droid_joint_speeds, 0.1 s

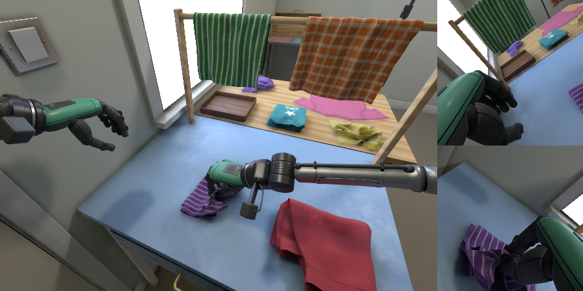R joints 94 36 -109 105 59 -17 24, 483 59 832, 13 26 -96, 41 86 29, 1, tips 14 38 125, 23 52 126, 4 55 127, -12 47 122, -28 49 109. L joints 18 36 21 130 62 -86 -2, 472 276 1018, 28 -22 -93, -87 36 -34, 24, tips 15 -27 124, 21 -66 125, 4 -67 125, -12 -67 121, -27 -69 109. Torso joints 223. Base. Head 6 32. Camera 155 9 1282, 76 8 -64, 10 -100 -1

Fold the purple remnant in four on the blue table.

[0.00, 0.00, 0.00, 0.00, 0.00, 0.00, 0.00, 0.93, -0.001, -0.009, -0.006, -0.013, 0.012, 0.003, -0.001, -0.005, -0.010, 0.000, 0.000, 0.000, 0.000, 0.000, 0.000, 0.00, 0.00, 0.00, 0.00, 0.00, 0.00, 0.00, 0.74, 0.000, 0.000, 0.000, 0.000, 0.000, 0.000, 0.000, 0.000, 0.000, 0.000, 0.000, 0.000, 0.000, 0.000, 0.000, 0.000, 0.000, 0.000, 0.00, 0.00, 0.00]
